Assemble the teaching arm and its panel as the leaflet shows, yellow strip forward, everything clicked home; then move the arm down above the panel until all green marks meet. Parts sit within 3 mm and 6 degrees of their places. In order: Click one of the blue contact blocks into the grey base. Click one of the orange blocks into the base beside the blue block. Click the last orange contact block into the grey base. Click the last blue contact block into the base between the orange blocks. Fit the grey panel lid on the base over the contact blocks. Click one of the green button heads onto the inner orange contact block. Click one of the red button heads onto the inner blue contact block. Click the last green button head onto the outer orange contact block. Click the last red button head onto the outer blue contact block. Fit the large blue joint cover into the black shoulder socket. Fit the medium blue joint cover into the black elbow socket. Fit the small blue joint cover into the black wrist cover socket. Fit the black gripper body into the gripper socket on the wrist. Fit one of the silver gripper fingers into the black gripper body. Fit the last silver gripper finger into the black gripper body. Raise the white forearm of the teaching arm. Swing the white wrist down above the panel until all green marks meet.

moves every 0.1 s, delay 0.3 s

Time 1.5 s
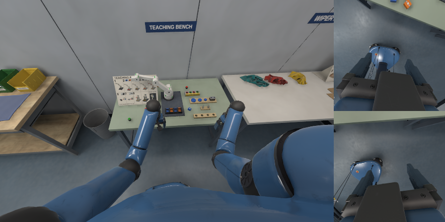C553 R599690356500600500598500519094e565646286 L481677347500600500598500519094e457643275

hold
L501496503501500500500
L502489507504500499500
L504481512507500498500
L506474517508500497500
L507468522510500496500
L508464525513500496500
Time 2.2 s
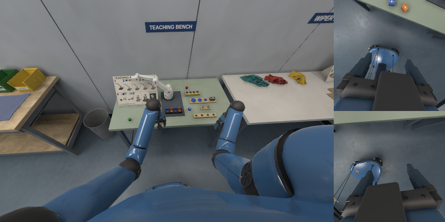C553 R599690356500600500598500519094e565646286 L482673350501600506598497519094e457642276

L508465524512500496500
L507467521511500496500
L505474516509500497500
L504481511506500498500
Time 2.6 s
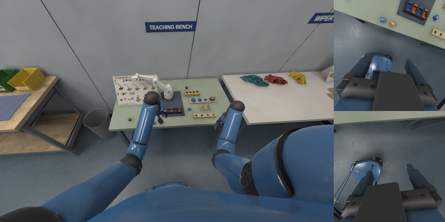C553 R599690356500600500598500519094e565646286 L485656362508597525598487518094e459639281

L502489507504500499500
L501495503
hold
hold
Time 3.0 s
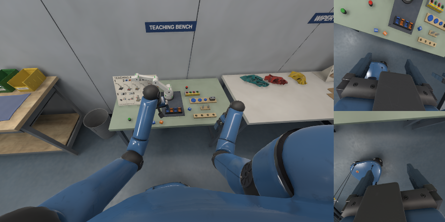C553 R599690356500600500598500519094e565646286 L487649366511594533597483516094e460637283

hold
B501498502
B504493508
B508486516
B512479524
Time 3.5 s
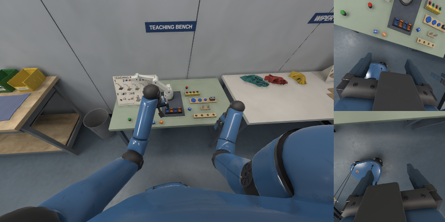C553 R600690357500600500598500519094e565646286 L487648367511594533597483516094e460637284

B516473531
B520467538
B523462545
B526457551
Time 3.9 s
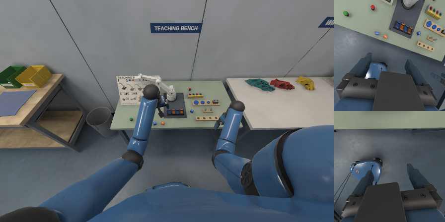C553 R600689357500600500598500519094e566646287 L487648367511594533597483516094e460637284

B529453556
B532450560
B534447564
L500501502 B536444567
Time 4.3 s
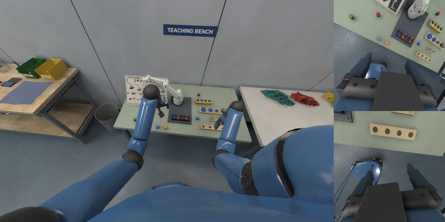C553 R599689357500600500598500519094e565646287 L487648367511594533597483516094e460637284

B536442569
B537442570
B537442570
B537443569
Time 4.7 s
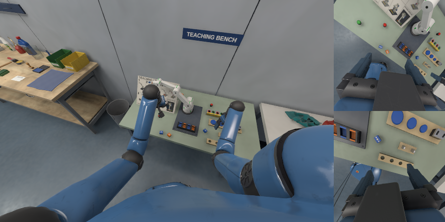C553 R599690356500600500598500519094e565646286 L487649366511594533597483516094e459637283

B536444567
B534446564
B532449561
B529453556
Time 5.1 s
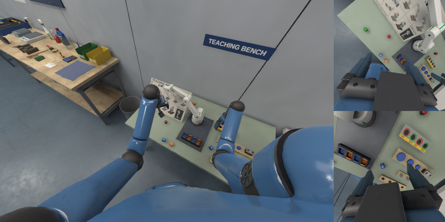C553 R599690356500600500598500519094e564646286 L487649366510594533597483516094e459637283

B526457551
B523462545
B519468538
B516473532
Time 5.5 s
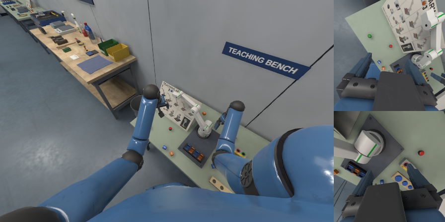C553 R599690356500600500598500519094e563646283 L487649366510594533597484516094e458637282

B512479525
B508486517
R499498498 B504493508
hold
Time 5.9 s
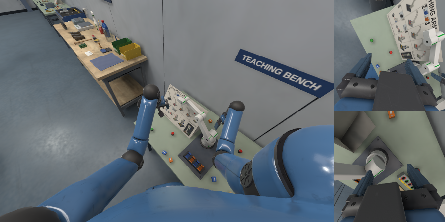C553 R599690356500600500598500519094e564646284 L487649366510594533597483516094e459637282

hold
hold
hold
hold
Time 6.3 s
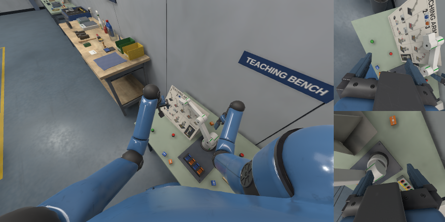C553 R599690356500600500598500519094e565646286 L487649366511594533597483516094e460637283

hold
R497498492501501500500
R491495482501503500500
R486493473502505500500
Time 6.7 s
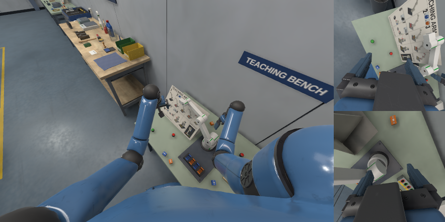C553 R599690356500600500598500519094e565646286 L487649366511594533597483516094e460637283

R481492467503506500460
R474496465502508500460
R467501467501509500460
R461506473501509500500
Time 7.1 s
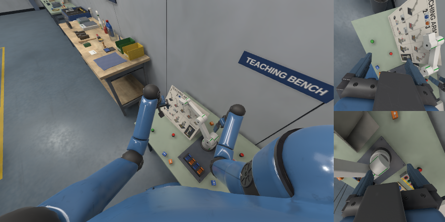C553 R594687346500600503599499512094e560651275 L487649366511594533597483516094e460637283

R457511479500509501500
R455515485499509501467
R454518489499509501500
R454520491499509501500
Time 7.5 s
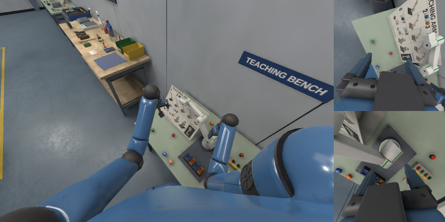C553 R577689333501600505600499498067e551654258 L487649366511594533597483516094e460637283

R455520493499509501500
R455521495499509501500
R455522496499509501500
R455522496499509502500
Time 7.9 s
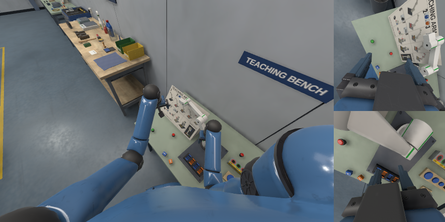C553 R554699329502600503598499482048e549654249 L487649366511594533597483516094e460637283

R454522497500509502500
R454522497500509501500
R455522497499509501500
R455523497499509501500
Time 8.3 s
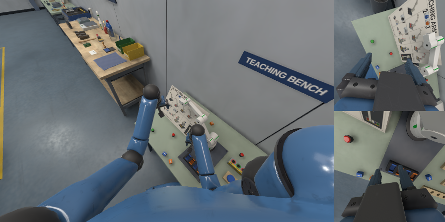C553 R536708327501600502595500470048e550654247 L487649366511594533597483516094e460637283

R455523496500510501500
R455523497500510502500
R456523497499510502500
R460522497499509501500
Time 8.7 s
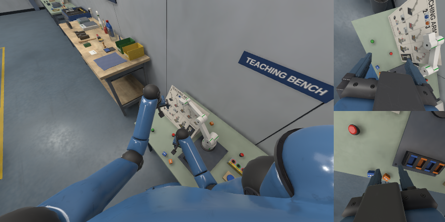C553 R516718325501600501590499456048e550654252 L487649366511594533597483516094e460637283

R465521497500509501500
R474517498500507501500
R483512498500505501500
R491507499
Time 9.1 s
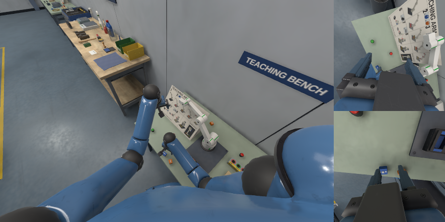C553 R499728323500600500583500444048e545654259 L487649366511594533597483516094e460637283

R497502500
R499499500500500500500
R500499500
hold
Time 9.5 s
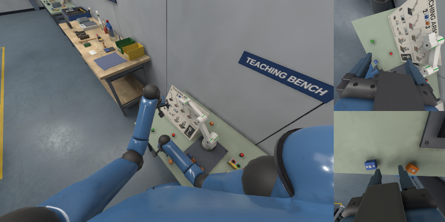C553 R494732323500600500580500440048e542653262 L487649366511594533597483516094e460637283

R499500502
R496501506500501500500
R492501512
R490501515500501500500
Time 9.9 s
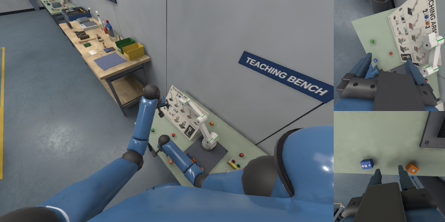C553 R494732323500600500580500440048e542653262 L487649366511594533597483516094e460637283

R488502517
R488503518500501500500
R488503517500502500500
R490505515
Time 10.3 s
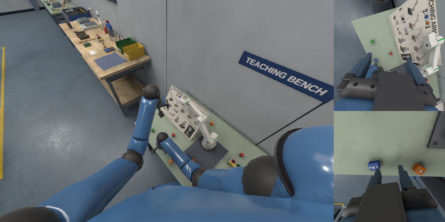C553 R490732329500600500579500439048e537652269 L487649366511594533597483516094e460637283

R492507512
R496509506
R499510501
R500506500
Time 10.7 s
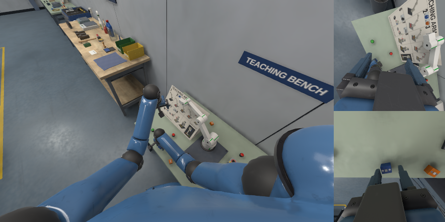C553 R485735336500600500578500437048e531649276 L487649366511594533597483516094e460637283

hold
hold
R500500499500501500460
R500500500500501500460
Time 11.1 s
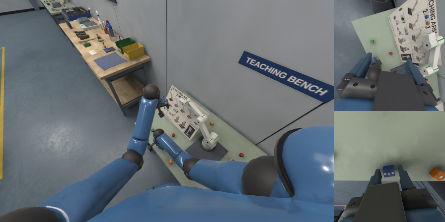C553 R485738337500600500578500437048e530648278 L487649366511594533597483516094e460637283

R500500500500500500460
R500500500500500500460
R500500500500500500468
hold
R500498500
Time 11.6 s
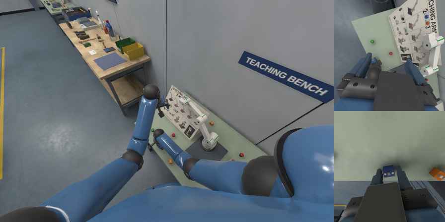C553 R485738337500600500577500437030e530648278 L487649366511594533597483516094e460637283

R500490500
R500482500
R500478499
R501478499500499500500
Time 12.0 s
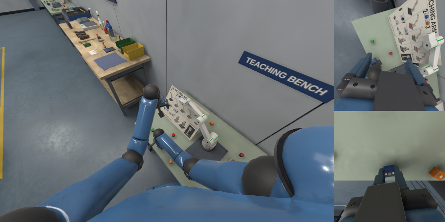C553 R485735337500600500577500437029e531649277 L487649366511594533597483516094e460637283

R504485498500496500500
R508493497500492500500
R513495495500488500500
R519495493500485500500
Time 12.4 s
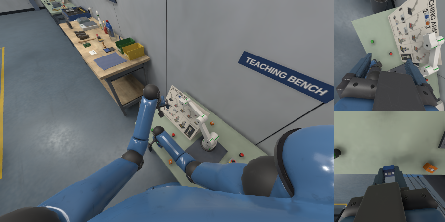C553 R486727336500600500580500440029e533650274 L487649366511594533597483516094e460637283

R523495491500483500500
R526495489500482500500
R528495488500482500500
R528495488500482500500
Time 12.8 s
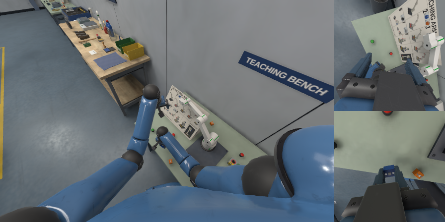C553 R495725333499600500592501461029e539652268 L487649366511594533597483516094e460637283

R529495488500482499500
R529495488500482499500
R529496488500482499500
R529496487500482500500
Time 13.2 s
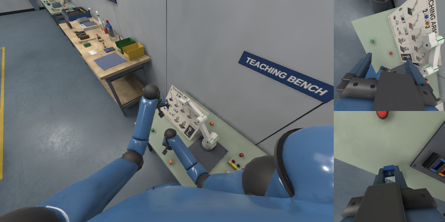C553 R508723327499600500599501489029e546654259 L487649366511594533597483516094e460637283

R529495487500482500500
R529495487500482499500
R529496487500482499500
R528496488500481500500
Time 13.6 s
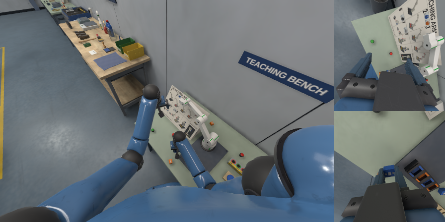C553 R519721322499600500599501513029e551654249 L487649366511594533597483516094e460637283

R527496488500481500500
R526498488500482499500
R522499489501484499500
R518500491501485499500
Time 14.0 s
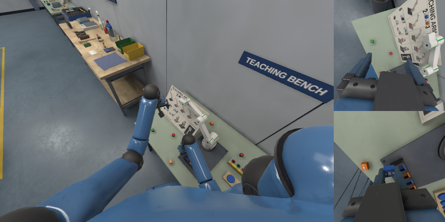C553 R534719316499600500590501544029e552653240 L487649366511594533597483516094e460637283

R513501494500488499500
R508501497500492500500
R504501498500496500500
R501500499
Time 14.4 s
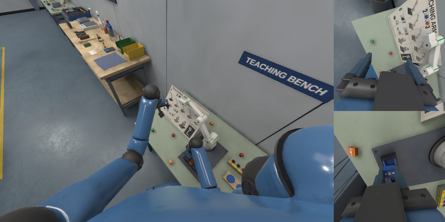C553 R541719313500600500579500562029e552652234 L487649366511594533597483516094e460637283

hold
hold
R499507498
R499515497
R500517498499500499500
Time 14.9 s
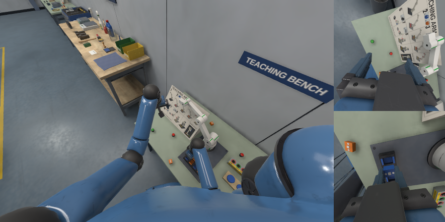C553 R541719312500600500577500563029e551652233 L487649366511594533597483516094e460637283

R500515499
R500513499
R500511499
R500510500
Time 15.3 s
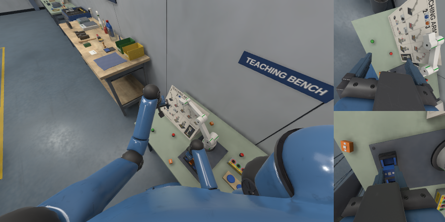C553 R541726312501600499577500563029e552652234 L487649366511594533597483516094e460637283

R500513500
R500514500
hold
R500514500500500501500
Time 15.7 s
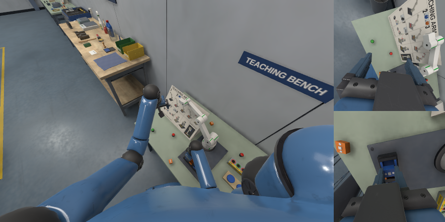C553 R541728312501600499577500563029e552652236 L487648367511594533597483516094e460637284

hold
R500513500
R500509500
R500505500
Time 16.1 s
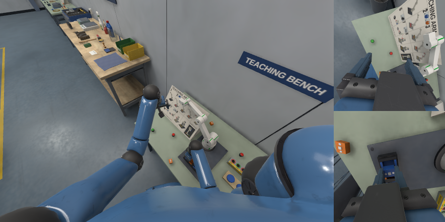C553 R542728313501600499577500563029e552652236 L487649367511594533597483516094e460637284

R500500500
R500494500
R500486500
R500481499
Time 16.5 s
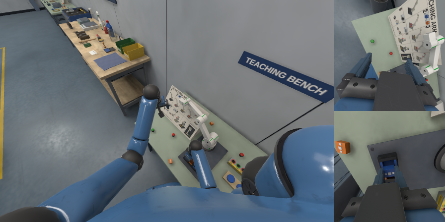C553 R541728312500600499577500563029e552652234 L487648366511594533597483516094e460637283

R500482498
R500486499
R500493500
R500498501
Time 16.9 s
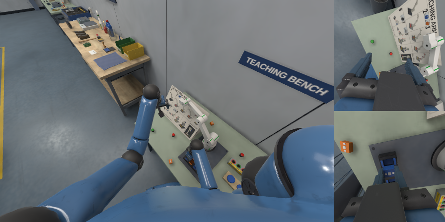C553 R541722311500600500577500563029e552652233 L487648366511594533597483516094e460637283

hold
hold
R497505503
R495511505
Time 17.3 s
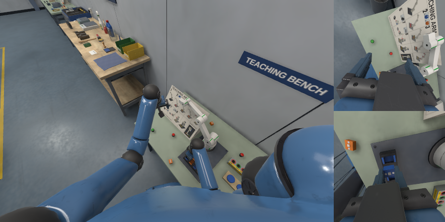C553 R541719311500600500577500563029e552652233 L487649366511594533597483516094e460637283

R495514506
R496515505
R498513503500499500500
R499511501
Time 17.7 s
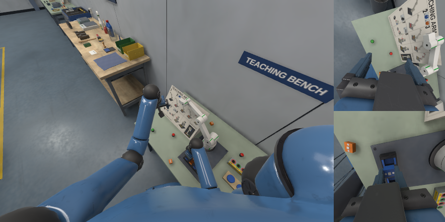C553 R540722313500600499577500563029e552652236 L487648366511594533597483516094e460637284

R500510500
R500509499
R500510500
R500508500
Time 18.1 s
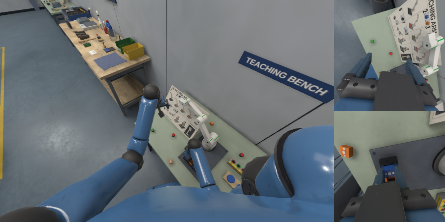C553 R539728314500600499577500564029e552653237 L487649366511594533597483516094e460637283

R500505500
hold
hold
hold
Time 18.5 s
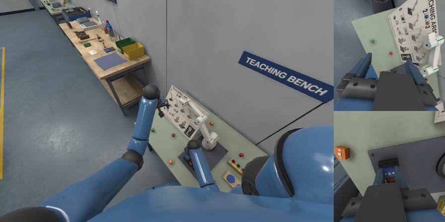C553 R539731314500600500577500564029e552653238 L487649367511594533597483516094e460637284

R500503500500500499510
R500503500500500499509
hold
hold
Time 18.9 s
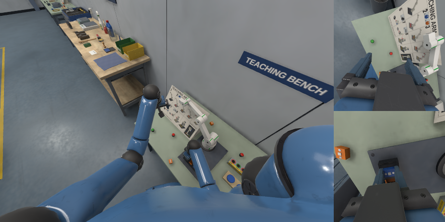C553 R539731314501600500577500564029e552653238 L487649367511594533597483516094e460637284

hold
hold
R499498498
R499488499
